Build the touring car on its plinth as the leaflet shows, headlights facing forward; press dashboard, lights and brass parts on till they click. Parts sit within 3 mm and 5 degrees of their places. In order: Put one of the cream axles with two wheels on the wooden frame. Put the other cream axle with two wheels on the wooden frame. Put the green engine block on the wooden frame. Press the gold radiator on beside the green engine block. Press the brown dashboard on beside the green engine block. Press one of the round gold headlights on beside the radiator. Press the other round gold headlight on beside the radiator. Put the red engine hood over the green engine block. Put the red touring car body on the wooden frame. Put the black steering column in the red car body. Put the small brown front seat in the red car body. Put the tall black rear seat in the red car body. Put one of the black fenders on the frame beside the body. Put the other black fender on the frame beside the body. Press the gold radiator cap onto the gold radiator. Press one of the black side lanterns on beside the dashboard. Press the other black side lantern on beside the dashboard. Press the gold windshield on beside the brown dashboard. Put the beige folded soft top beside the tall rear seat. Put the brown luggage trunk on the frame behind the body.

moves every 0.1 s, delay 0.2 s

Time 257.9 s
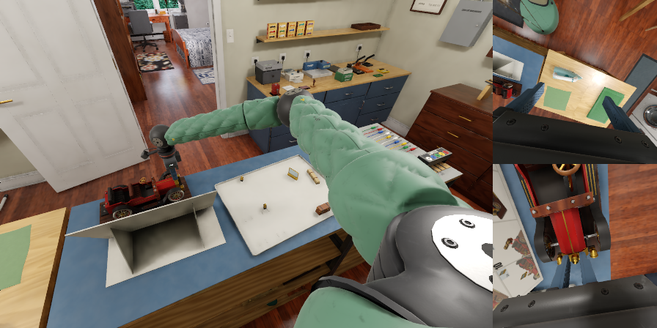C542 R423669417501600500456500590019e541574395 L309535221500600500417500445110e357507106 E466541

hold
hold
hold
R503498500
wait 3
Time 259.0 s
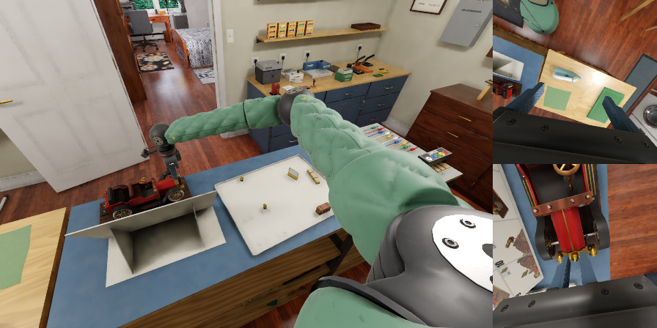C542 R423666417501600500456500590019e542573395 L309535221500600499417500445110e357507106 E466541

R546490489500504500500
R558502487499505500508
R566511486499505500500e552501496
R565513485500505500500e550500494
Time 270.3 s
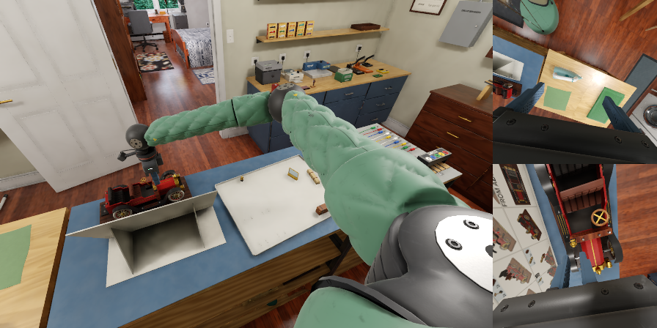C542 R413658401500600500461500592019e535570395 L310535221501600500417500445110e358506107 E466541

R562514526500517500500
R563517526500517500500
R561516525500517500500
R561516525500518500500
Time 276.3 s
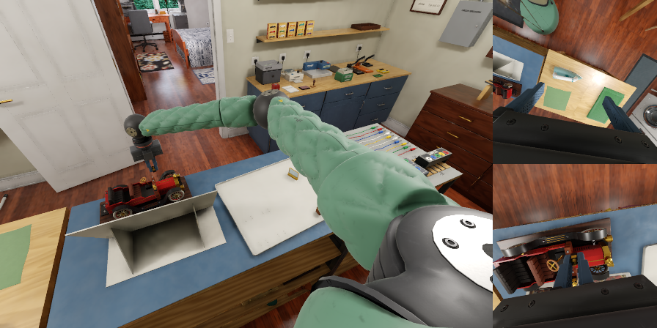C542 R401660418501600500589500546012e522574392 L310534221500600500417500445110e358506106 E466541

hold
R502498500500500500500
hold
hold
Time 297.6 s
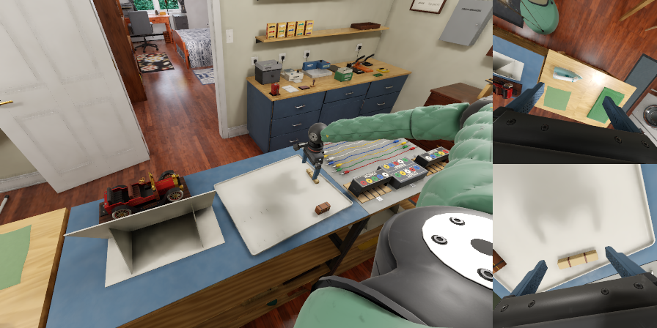C542 R581682441500600500478500597110e646562355 L308534222500600500417500445110e354507107 E466541

R507507501
R502501499
hold
hold
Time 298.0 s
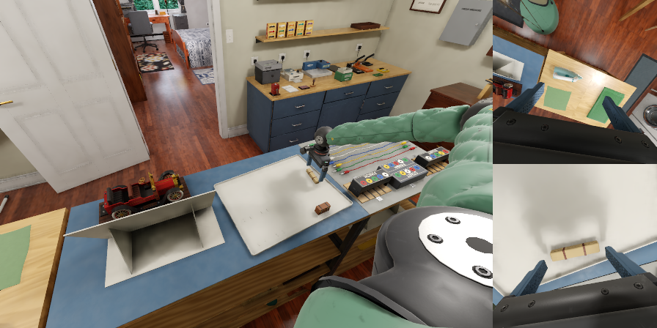C542 R587687443500600500473500596110e647562355 L308534222500600499417500445110e354507107 E466541

hold
hold
R499498499
R498498499
R498498498
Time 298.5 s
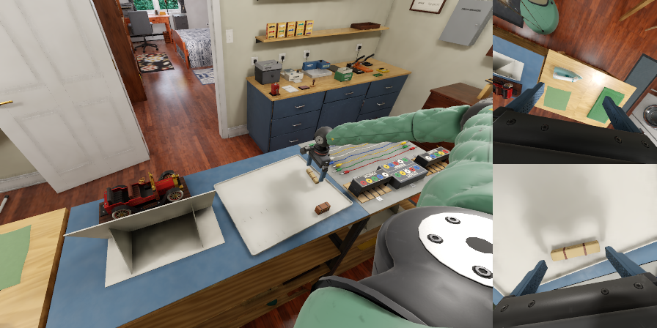C542 R587687442500600500473500596110e647562355 L308534222500600499417500445110e355507107 E466541

hold
hold
hold
R499507499
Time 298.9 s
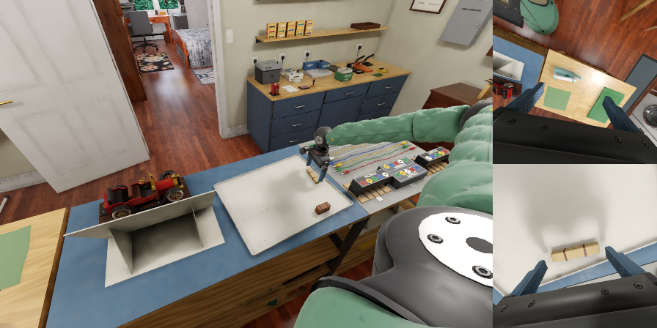C542 R587687442500600500473500596110e647562355 L308534222500600499417500445110e355507107 E466541

R498515500
R498515500
R500510499e491502509
hold
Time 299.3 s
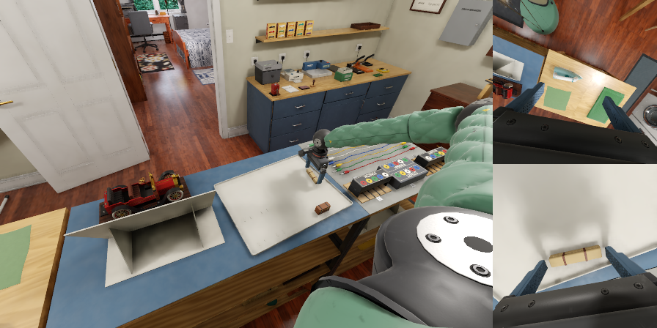C542 R586691443500600500473500596110e645564356 L308534222500600499417500445110e354507108 E466541

R500499499
hold
R500498498501500500476
R500498499
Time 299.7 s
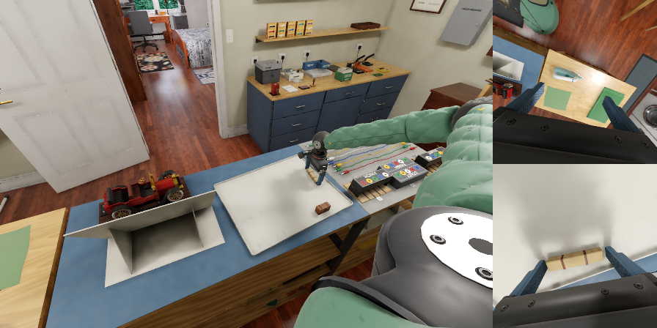C542 R586693442500600500473500596110e644564357 L308534222500600499417500445110e355507107 E466541

hold
hold
hold
hold
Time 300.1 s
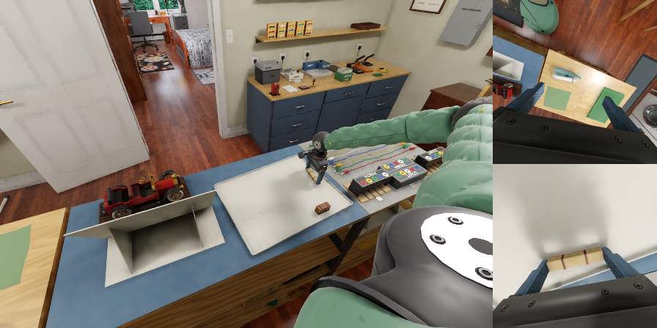C542 R586693442500600501473499596097e644564357 L308534222500600499417500445110e355507107 E466541

hold
R495489498
R488480496500499500500
R470474491
R452475487500499500500
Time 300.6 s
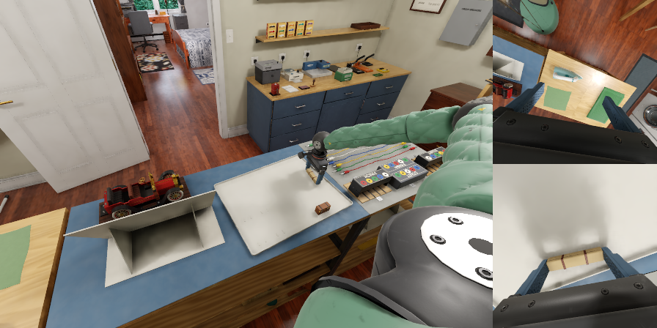C542 R585692442500600501473499596097e644563357 L308534222500600499417500445110e355507107 E466541

R441479485
R436482483499498500500
R434484483
R436485483500499500500e473501523
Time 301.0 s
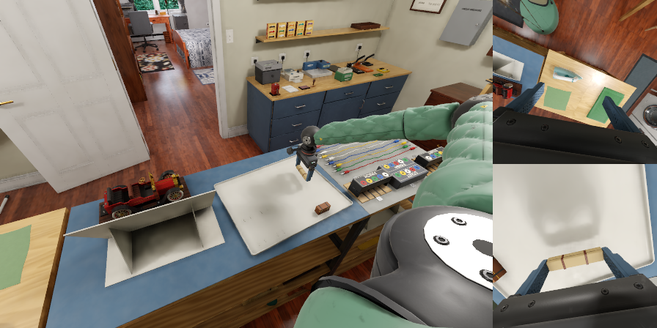C542 R568683438500600501471499596097e642562359 L308534222500600499417500445110e354507108 E466541

R434485482500499500500
R435484483500498500500
R435485482500498500500
R436485483
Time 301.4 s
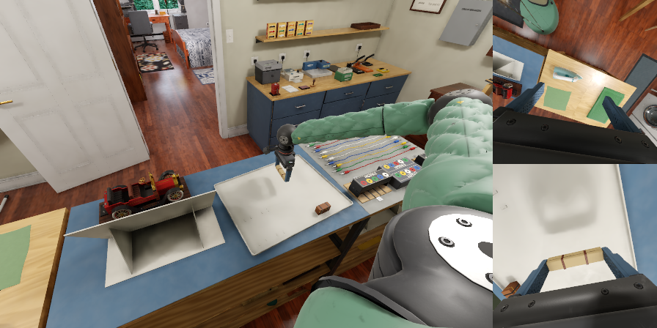C542 R541677431500600500469500595097e633563367 L308534222500600499417500445110e355507107 E466541

R434484483500498501500e458503526
R437485483e456502525
R436485483500498500500e452503525
R436486483e450503524
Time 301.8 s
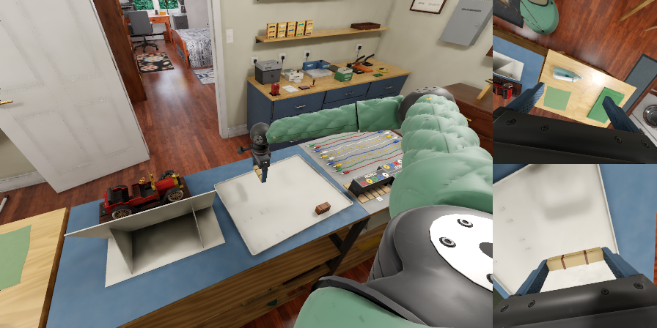C542 R513671425501600500467500594097e619565377 L308534222500600499417500445110e355507107 E466541

R437485484500499501500
R436484483500498501500
R436485482
R438485483500499500500e441501517
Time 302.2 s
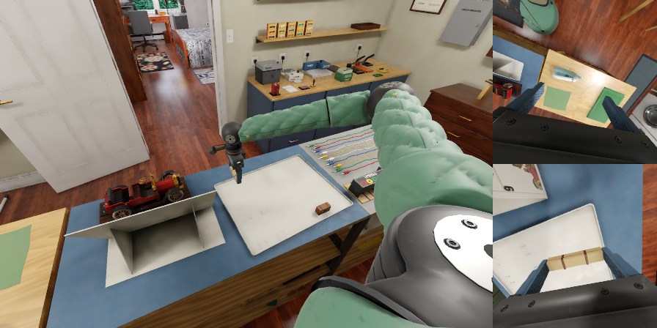C542 R486665418500600500465500594097e601566386 L308535221500600499417500445110e356507107 E466541

R436485483500499500500e439500515
R436484484500498501500e438501512
R438486484e437502509
R436485484500498501500
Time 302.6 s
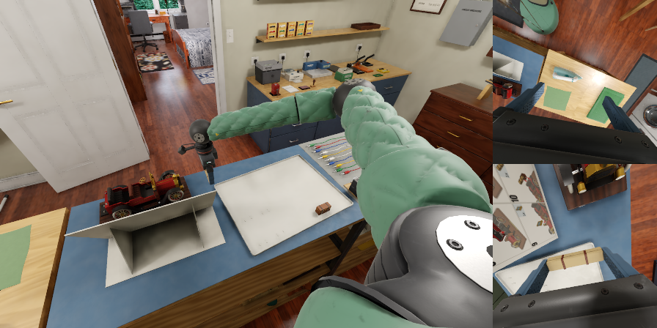C542 R458659411501600500463500593097e578566393 L309535221500600499417500445110e356507107 E466541

R438485484
R437484483501499500500
R437486483501499500500
R436488483500498501500
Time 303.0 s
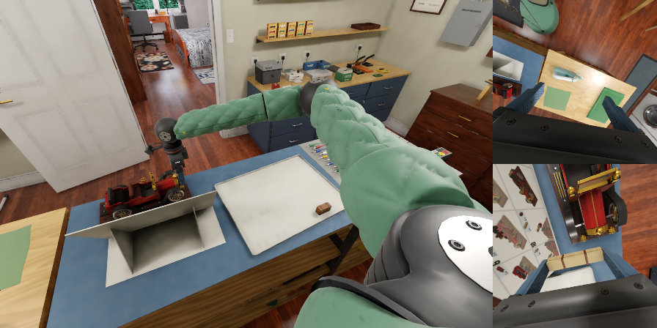C542 R431654404500600500461500592097e554566396 L309535221500600499417500445110e357506106 E466541

R436494483500498501500e429504490
R437501483e429505486
R435505483501498500500
R437508484
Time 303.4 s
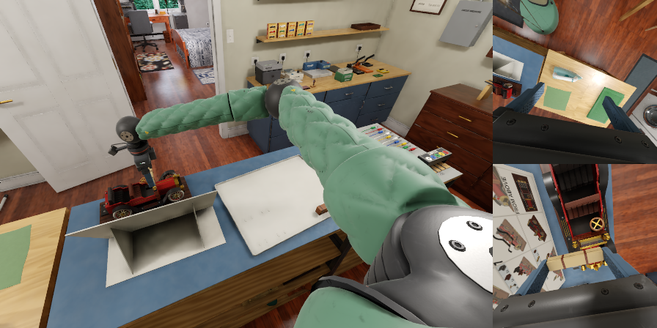C542 R404650398500600500459500591097e528567394 L309535221500600499417500445110e357506106 E466541

R438509484500498501500
R442511485
R453515487
R465519490501499501500
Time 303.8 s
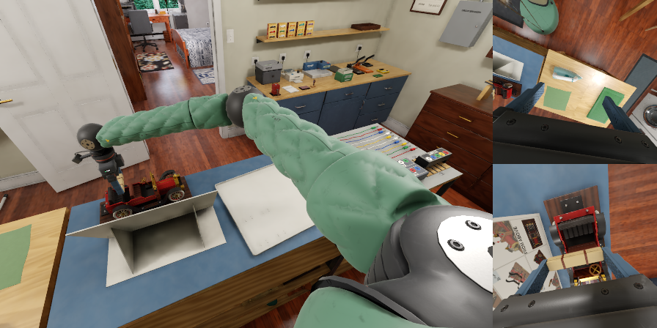C542 R377653391501600500457500590097e501570386 L310535221500600499417500445110e358506107 E466541

R483520495
R495519498
R502511501
hold
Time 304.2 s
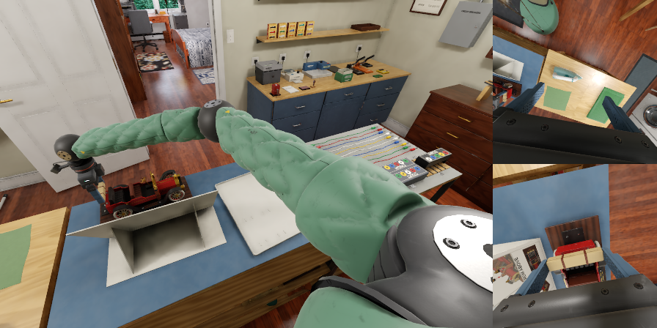C542 R361661387501600500455500589097e485575378 L310535222500600500417500445110e359506107 E466541

hold
hold
hold
hold
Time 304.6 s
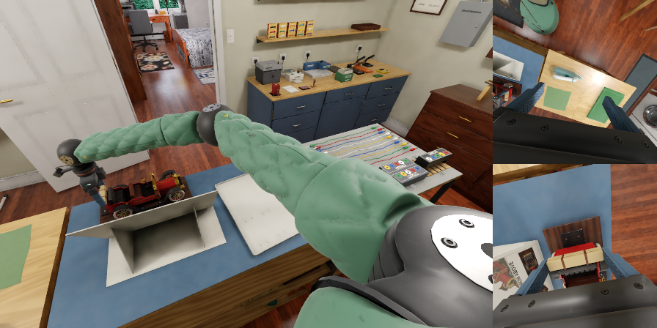C542 R361665387500600500455500590097e484577377 L310534222500600499417500445110e358506106 E466541

R503499500
R504498501
R504498501
hold
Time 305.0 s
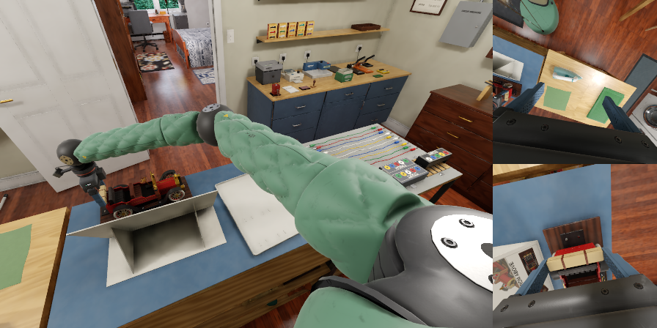C542 R361665387500600501455500590097e485577377 L310535222500600500417500445110e358506107 E466541

hold
hold
R502499499501500497500
R504499500504500493500
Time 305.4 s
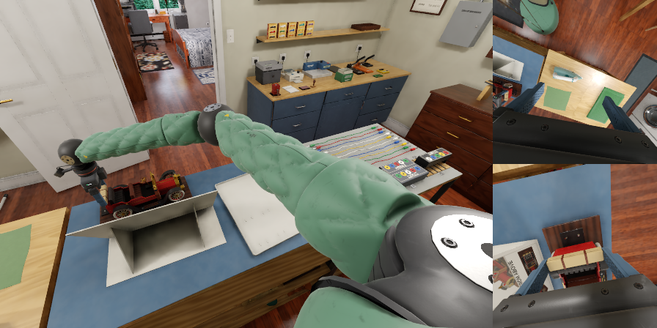C542 R361665387500600500455500590097e485577377 L310534222500600499417500445110e358506107 E466541

R504500500505500491500
R503501500
R502503499
R503504501501501500500
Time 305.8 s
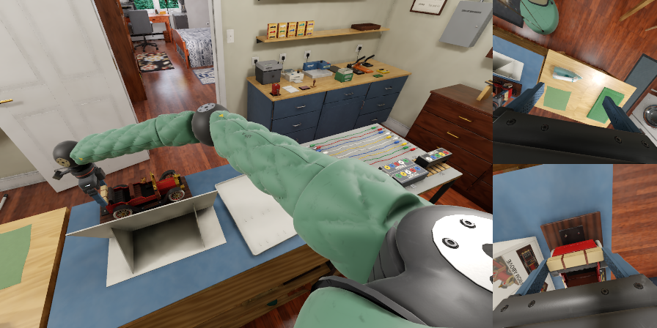C542 R362665387508600505455500590097e481576375 L310535222500600499417500445110e358506107 E466541

R503504500
R502504500
R501503500
hold
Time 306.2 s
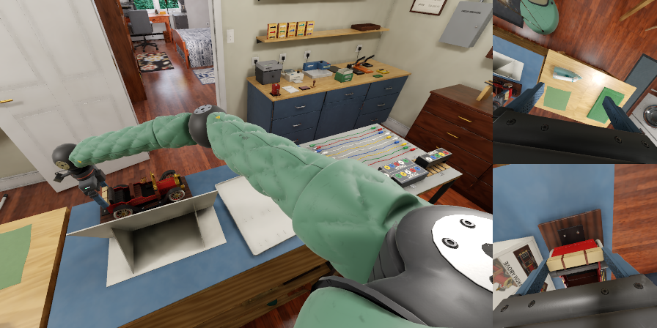C542 R362667387510599506456499590097e480577374 L311534222500600499417500445110e358506107 E466541

R502500499
hold
hold
R502499499500500500510
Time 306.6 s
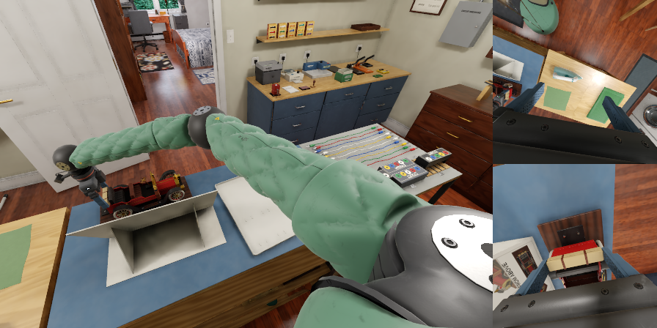C542 R362668388510599506456499590097e479577374 L310535222500600500417500445110e358506107 E466541

R502499499500500500506
hold
hold
hold
hold
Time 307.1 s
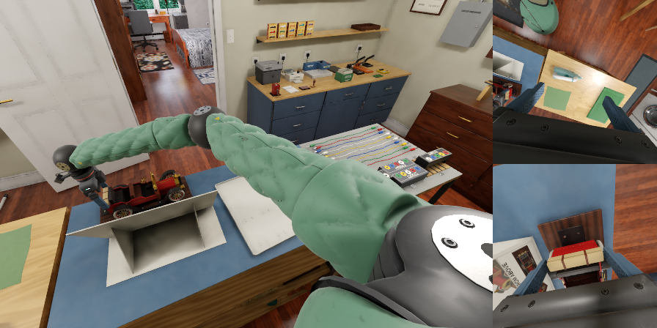C542 R362668387510599506456499590103e479577374 L310535222500600500417500445110e358506107 E466541

hold
R501498500
R501496500
R502486500
R504475500500499501500
R516470502499497501500
R532473504499494500500
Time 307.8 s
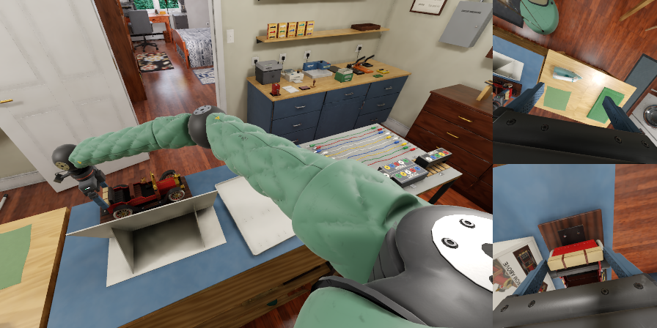C542 R362666387510599506456499590103e480576374 L310535222500600500417500445110e358506107 E466541

R551478508499491500500
R564483510498488500471
R572488511498486500500
R572490510498486500500
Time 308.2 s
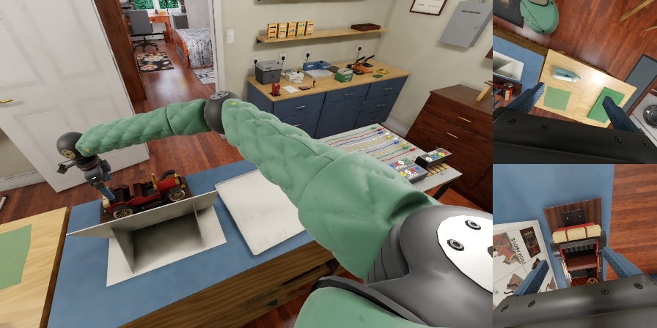C542 R374656389509599506449499586103e494569383 L311535222500600500417500445110e359506107 E466541

R571491509498486499500
R571493508498486499500e559491514
R572496508498486499500
R572499508498486500500
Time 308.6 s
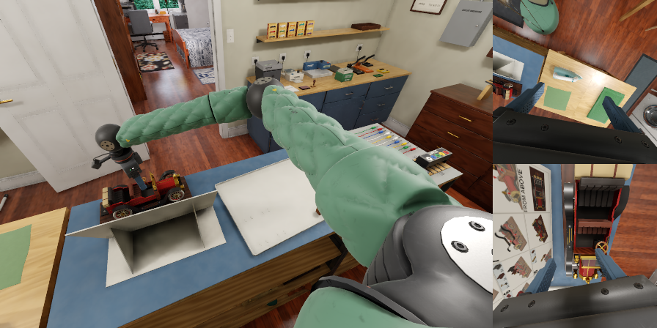C542 R402651393507600505433501574074e522565393 L310534221500600500417500445110e357506106 E466541

R573503507498486500500
R574505507498486500500
R571505506498487500500e558497497
R571505505498487500500 Le494499506
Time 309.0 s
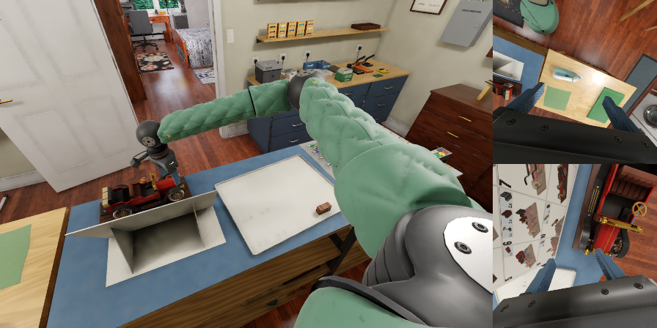C542 R432651396506600505419502558074e552561397 L310534221501600500417500445110e357506107 E466541

R571504503498486499500
R572503502499486500500
R571506501499486500500
R572506501499486500500
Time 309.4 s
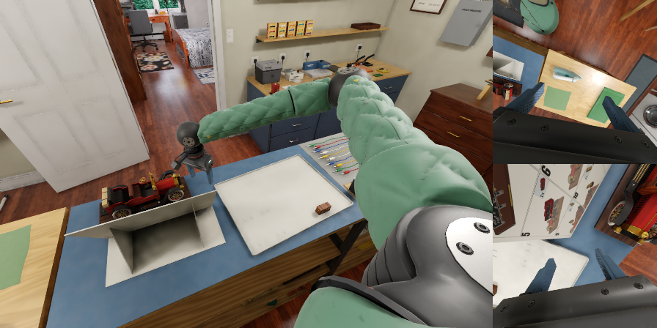C542 R462653398505600503409503541074e580559393 L309534221500600500417500445110e357506106 E466541

R571509500499486500500
R571513498498487500500
R569515497498487500500e552499472
R570515497499487500500e553498468
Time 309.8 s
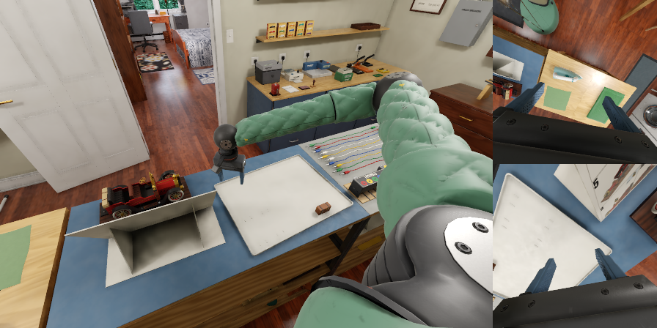C542 R491657399504600503402503521074e608559384 L309535221500600500417500445110e356506107 E466541

R569514496500486500500e552499465
R571515495499486500500e551498462
R571515494499486501500
R570514494499487501500
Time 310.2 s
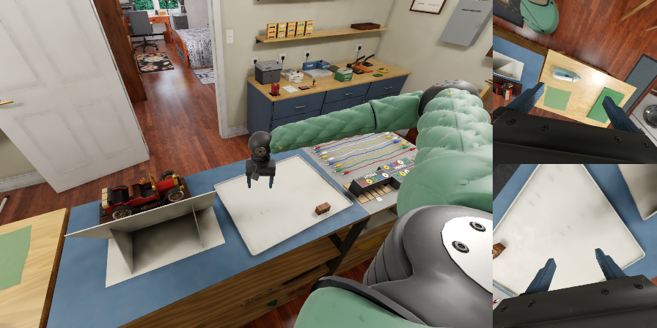C542 R519663397503600502400503501074e631559369 L308535222500600500417500445110e356506107 E466541

R571515492499487500500
R568515492499487500500
R567515492500487500500
R565515492500487501500
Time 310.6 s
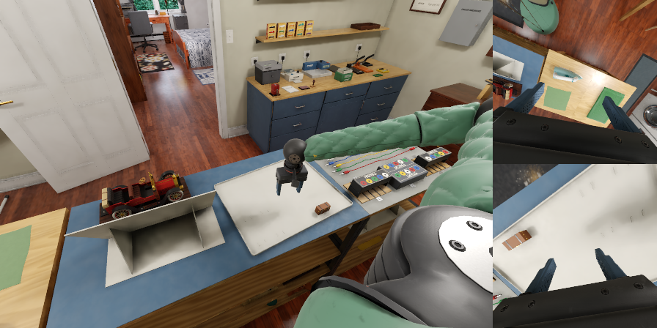C542 R549670395501600501402501481074e652558350 L308534222500600500417500445110e355506107 E466541

R557515493500489501500
R547516494499491500500
R532517495499493500500e506501487
R518515498500496500500
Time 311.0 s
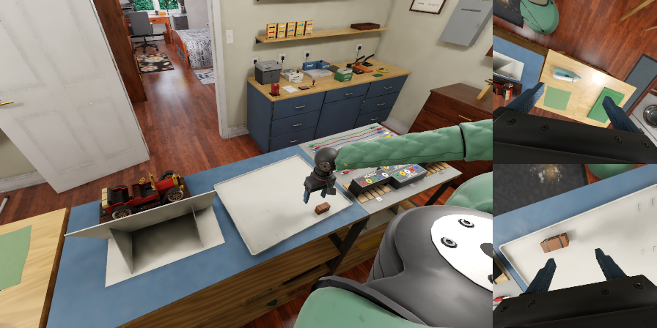C542 R575677392500600501407500464074e664555332 L308534222500600500417500445110e354506108 E466541

R507508499
R502502499
R501499499
hold
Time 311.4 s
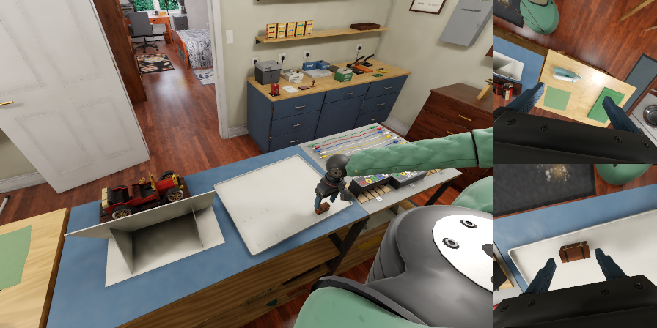C542 R584683391500600500409500457074e667555328 L308535222500600499417500445110e354507108 E466541

hold
hold
R499499499
R498499499
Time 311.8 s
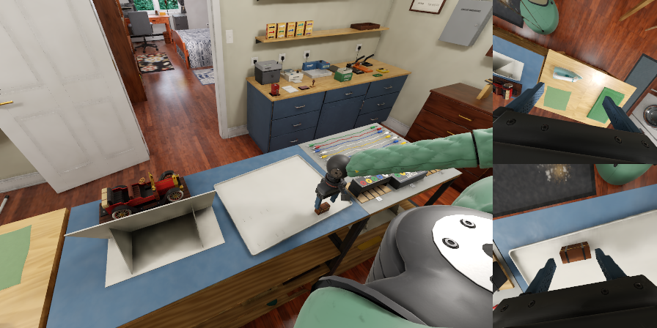C542 R585683390500600500409500458074e667555328 L308535222500600499417500445110e354506108 E466541

hold
hold
hold
hold
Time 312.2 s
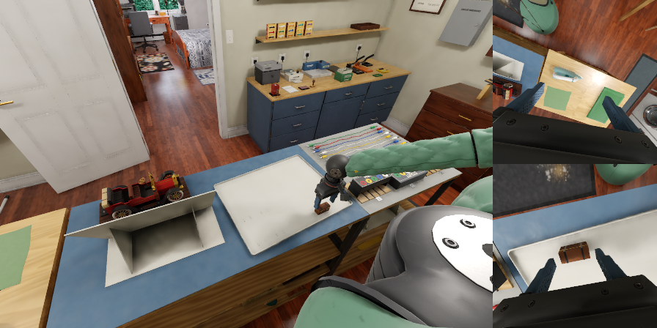C542 R584683390500600500409500458074e667555329 L308535222500600499417500445110e354506108 E466541

R501504499
R501511500
R500516500
R500517500
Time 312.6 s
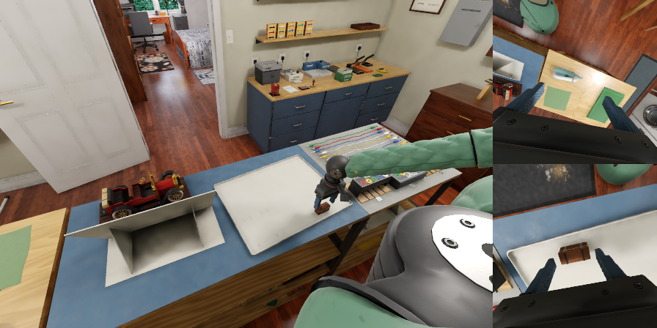C542 R584685390500600500409500458074e666555329 L308535222500600499417500445110e354506108 E466541

R501512499
R501507499
R501502499
hold
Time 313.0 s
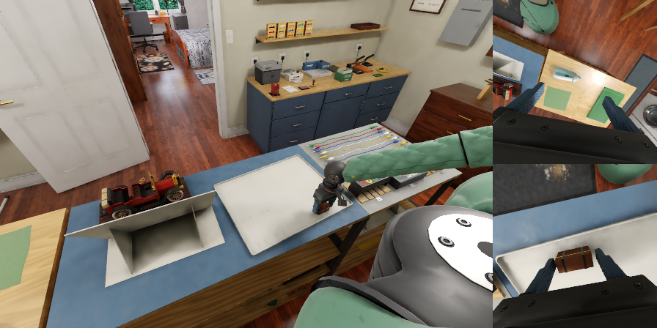C542 R584691390500600500409500458074e664556333 L308535222500600499417500445110e354506108 E466541

hold
R500499499500500500474
hold
hold
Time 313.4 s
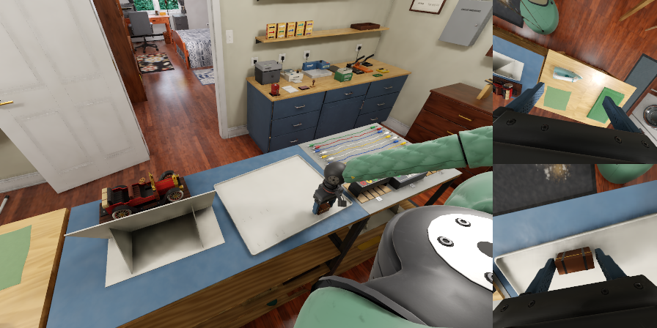C542 R584692391500600500409500458074e663556334 L308534222500600499417500445110e354506108 E466541

hold
hold
hold
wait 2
R495488500500501500500
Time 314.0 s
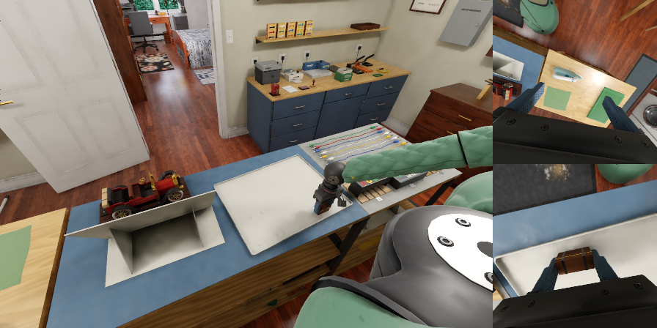C542 R584692391500600500409500458059e663556334 L308535222500600499417500445110e354506108 E466541

R487478501500503500500
R469471502500506500500
R452471503500509500500
R439472506500511500500
